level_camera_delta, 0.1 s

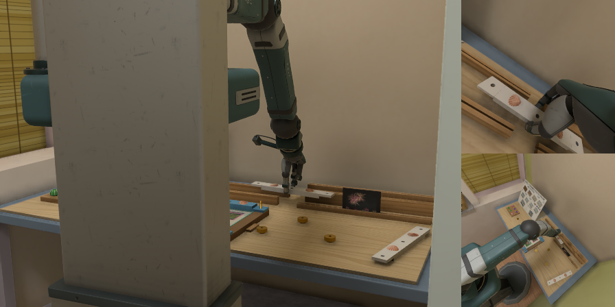R 168 405 1533, -11 99 7, 54 0 84, 16, tips 15 25 124, 15 68 125, 6 43 65. Base. Camera 1259, 0 19 98, 100 1 0

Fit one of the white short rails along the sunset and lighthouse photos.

R465486483499493499486t502513497i502487497m500501498 B500500500
